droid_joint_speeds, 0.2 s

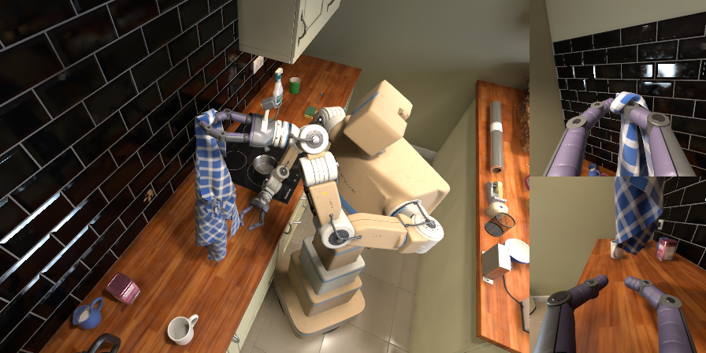R joints 8 34 -47 102 4 -2 120, 456 -106 1063, 76 64 -14, 64 -77 0, 21, tips 0 -21 144, 0 17 144. L joints 100 -13 -15 71 -25 -67 133, 563 3 1746, 91 -38 14, -39 -92 1, 0, tips 0 6 147, 0 -9 148. Torso joints 690. Camera 625 515 2165, -24 -60 -77, -94 34 3

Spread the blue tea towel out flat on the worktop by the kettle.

[0.20, 0.14, 0.00, -0.20, -0.32, 0.33, 0.20, 0.72, 0.000, -0.028, 0.008, 0.000, 0.044, 0.015, -0.15, -0.16, 0.80, 0.16, -0.73, 0.11, -0.05, 1.00, 0.000, 0.000, 0.000, 0.000, 0.000, 0.000, 0.001]
